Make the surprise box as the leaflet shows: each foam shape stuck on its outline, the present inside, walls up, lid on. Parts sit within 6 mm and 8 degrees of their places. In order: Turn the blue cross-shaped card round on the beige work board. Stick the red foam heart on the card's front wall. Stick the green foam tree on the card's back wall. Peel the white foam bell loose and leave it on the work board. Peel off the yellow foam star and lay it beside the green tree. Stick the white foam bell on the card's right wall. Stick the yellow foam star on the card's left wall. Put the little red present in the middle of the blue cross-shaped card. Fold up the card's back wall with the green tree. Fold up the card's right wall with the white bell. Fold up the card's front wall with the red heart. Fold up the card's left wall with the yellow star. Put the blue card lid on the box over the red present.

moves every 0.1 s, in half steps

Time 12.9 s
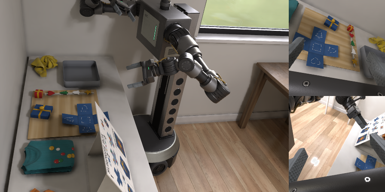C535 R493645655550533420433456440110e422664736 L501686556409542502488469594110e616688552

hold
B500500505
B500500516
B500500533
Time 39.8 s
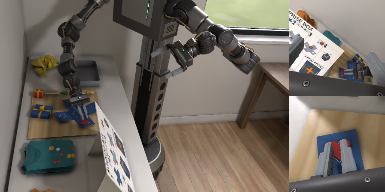C535 R450753549544568442420500440021e411674643 L530638505416542465450469581110e636640549

R462456565512476511500
R452466579514468512500
R446474587515464514500e440446522
R445480589515464514500
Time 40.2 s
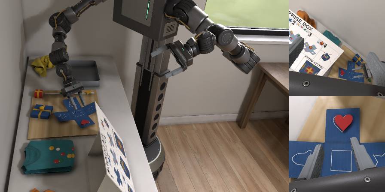C535 R441746565548577458434500425047e398664648 L530638506416542465450469581110e636640549

R443484592514464517500
R442488592512464519500
R442490592512464519500
R439494591512464517500
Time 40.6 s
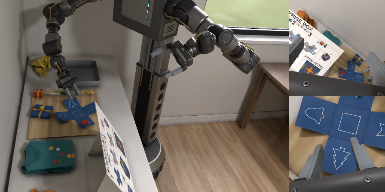C535 R429744584545586476455499411047e388654652 L530638506416542465450469581110e636640549

R437498592510464518500
R439502591508464518500
R442506588507464521500
R443514584506466519500
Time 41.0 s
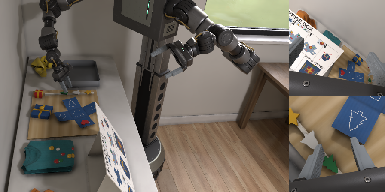C535 R418744599538592490475499403047e382646657 L530638506416542465450469581110e636640549

R453524568506472517500
R465530547502480512500
R481524527
R493512511501496504500
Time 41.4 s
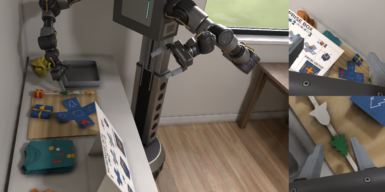C535 R411749610531595497490500400047e381645660 L530638506416542465450469581110e636640549

hold
hold
hold
R502512499
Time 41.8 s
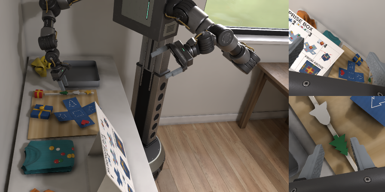C535 R411749610530595497491500400047e381645660 L530638506416542465450469581110e636640549

R502524499
R504532501e511514488
R502530499500498500500e509506482
R502526499e510508484
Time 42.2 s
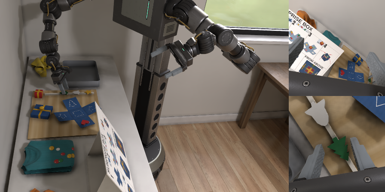C535 R411756610531595498492500400047e383647657 L530638506416542465450469581110e636640549

R500518500e507508489
R501512502
R501510502
hold
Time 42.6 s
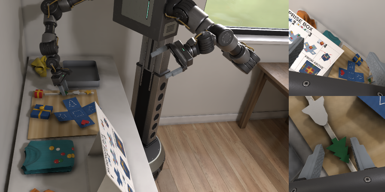C535 R412758610531595498492500400047e384649656 L530638506416542465450469581110e636640549

hold
hold
R499500498500500500484
hold
hold
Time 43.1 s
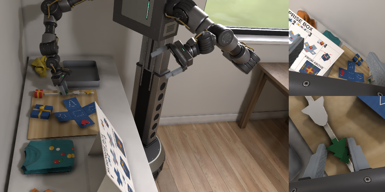C535 R412758610531595498492500400037e384649656 L530638506416542465450469581110e636640549

hold
hold
hold
hold
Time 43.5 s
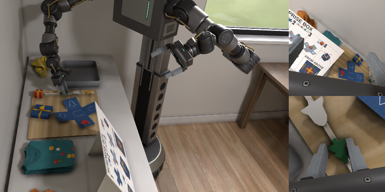C535 R412758610531595498492500400033e384649656 L530638506416542465450469581110e636640549

R499484503
R500468500500502500500
R506456492500512500500
R512454484499524498500
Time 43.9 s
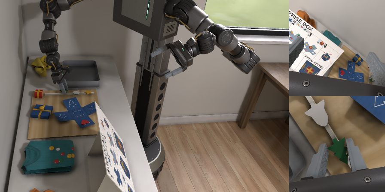C535 R412753610530595497489500401032e382646657 L530638506416542465450469581110e636640549

R514460477500534500500
R517470474500538500500
R519480473500538500500
R520484470499540498500
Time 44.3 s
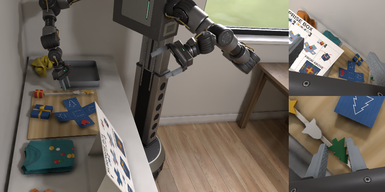C535 R415746605529595489464500407032e381644661 L530638506416542465450469581110e636640549

R521488468499540498500
R519490469500540500500
R521492468500538500500
R521494466500540500500
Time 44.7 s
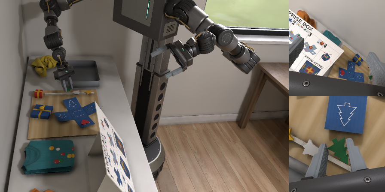C535 R418744599525595482442500419032e382647660 L530638506416542465450469581110e636640549

R521496466500540500500
R521500468500540500500
R521504468500538500500
R519506467498540501500
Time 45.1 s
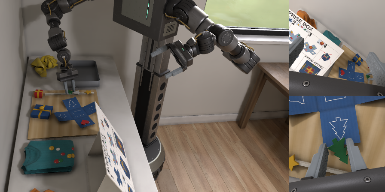C535 R423744592520595476422501438032e384651658 L530638506416542465450469581110e636640549

R517510469500540500500
R517516474500538500500
R514526477501536502500
R512534484500530500500
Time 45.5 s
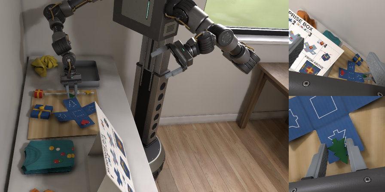C535 R427747585511595471406500465032e389656654 L530638506416542465450469581110e636640549

R505524490500520500500
hold
hold
hold
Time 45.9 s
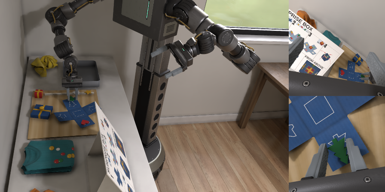C535 R427750584509595470404500473032e391659653 L530638506416542465450469581110e636640549

R501500502
hold
R500504500
R499518498500498500500
R501534496
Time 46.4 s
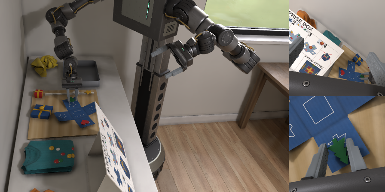C535 R427753584509595471404500472032e392659653 L530638506416542465450469581110e636640549

R501536497500498500500
R501528497
R500520500
R501516502
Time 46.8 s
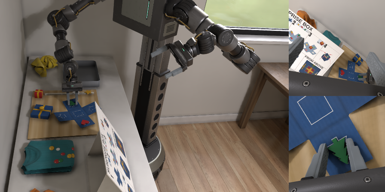C535 R427758583509595471404500472032e394662653 L530638506416542465450469581110e636640549

R501510502
R500506500
hold
R500500500500500500510
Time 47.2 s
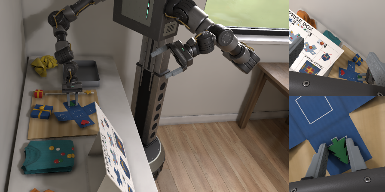C535 R427760584509595471404500472032e395663653 L530638506416542465450469581110e636640549

hold
hold
R498500501
hold
R500494500
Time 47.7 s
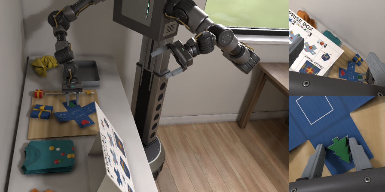C535 R427760584509595471404500472042e395663653 L530638506416542465450469581110e636640549

R499488498
R497484497
R494486496
R495490497
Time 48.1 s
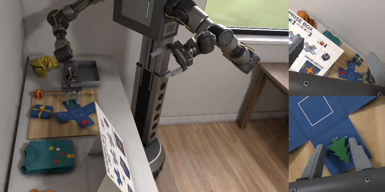C535 R427757583509595470404500472042e394662652 L530638506416542465450469581110e636640549

hold
hold
R500500500500500500471
hold
hold
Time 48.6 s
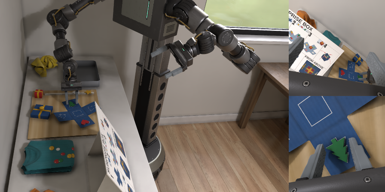C535 R427756583509595471404500472041e393661652 L530638506416542465450469581110e636640549

hold
hold
hold
R500502500
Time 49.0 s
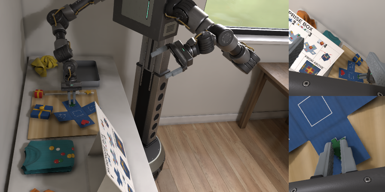C535 R427756583509595471404500472013e393661652 L530638506416542465450469581110e636640549

R500510500
R500518500
R501520502
R501516502
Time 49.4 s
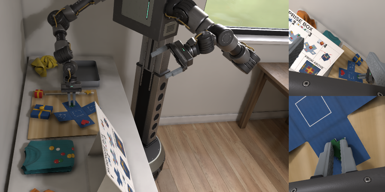C535 R426759583509595470404500472013e394663652 L530638506416542465450469581110e636640549

R501514502
hold
R501514502
hold
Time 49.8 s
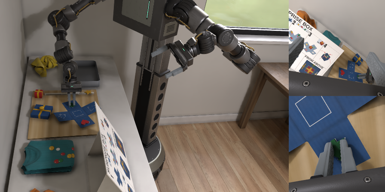C535 R426759583509595470404500472013e394663652 L530638506416542465450469581110e636640549

hold
R501496502
R501480502500502500537
R499462504500510500500
R502456514500522500500
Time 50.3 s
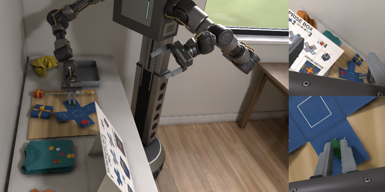C535 R427756583508595470404500473014e393661653 L529638505416542465450469581110e636640549

R504462518500532500500
R502474520500536500500
R501480523500538500500
R503484522500540500500
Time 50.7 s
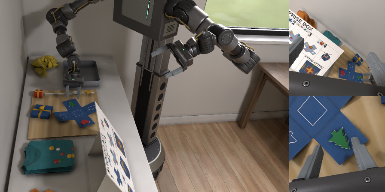C535 R427749587500595469400500498050e391661657 L530638506416542465450469581110e636640549

R504486524500540500500
R504486526500538500500
R505488528500538500500
R504490526500540500500
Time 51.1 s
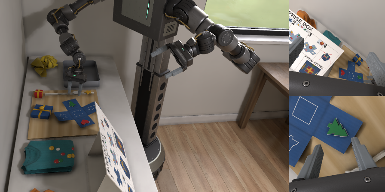C535 R428746593492595470403500526050e392664659 L530638506416542465450469581110e636640549

R503492528500540500500
R503492528502538499500
R505494530502538499500e510506486
R505494530502540499500e509498476
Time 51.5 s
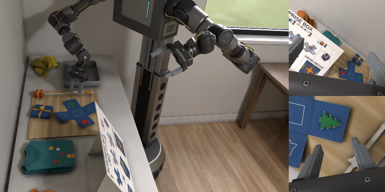C535 R429744598484595473414500552050e394666659 L530638506416542465450469581110e636640549

R505496530500540500500e509492468
R503498530501540502500e507490464
R503500530501540502500e510490459
R505500530502540499500e509486457
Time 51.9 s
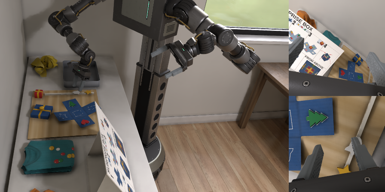C535 R430743604477595478432500573050e395664652 L530638506416542465450469581110e636640549

R506504532502540499500e509476449
R506506532502540499500e507468443
R505508530500540500500e512470446
R503514528500540500500e514478453
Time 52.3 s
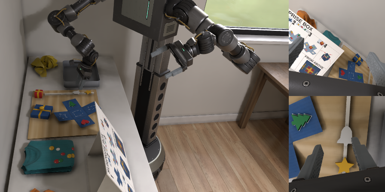C535 R431744610473595485452500588050e397659642 L530638506416542465450469581110e636640549

R504522524500536500500e516488465
R502528520502532499500e517498476
R502520512502520499500e512500486
hold
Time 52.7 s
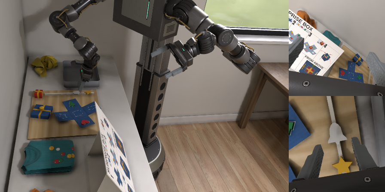C535 R431749615470595492474500597050e400657637 L530638506416542465450469581110e636640549

hold
R500500500500500500500
hold
R500506500
R498518501e502496493
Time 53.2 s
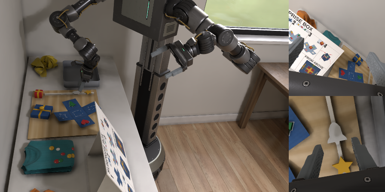C535 R431750615470595493476500597050e400658637 L530638506416542465450469581110e636640549

R496528499e504496492
R495530497e504502499
R498528501500502500500
R499522503
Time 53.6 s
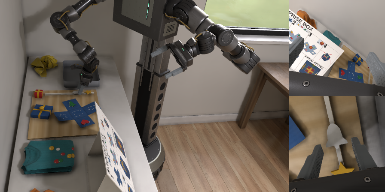C535 R431755615470595493476500597050e401658636 L530638506416542465450469581110e636640549

R500516500
R500510500
R500506500
hold
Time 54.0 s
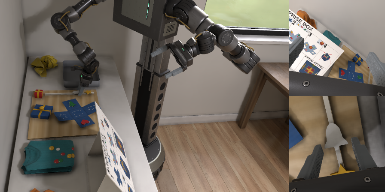C535 R431758615470595493476500597050e401659637 L530638506416542465450469581110e636640549

hold
hold
R500500500500500500483
hold
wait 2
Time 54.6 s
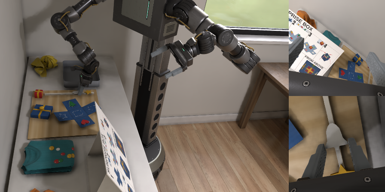C535 R431758614470595493476500597038e401660637 L530638506416542465450469581110e636640549

hold
hold
hold
hold
R501484502500500500490
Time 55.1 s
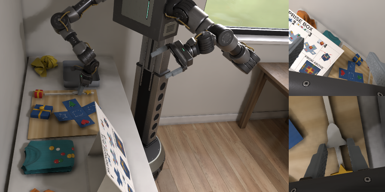C535 R431758614470595493476500597035e401660637 L530638506416542465450469581110e636640549

R500470500500502500500
R502460493500512500500e502472472
R505462488500524500500e512462452
R508470485500534500503e521458441
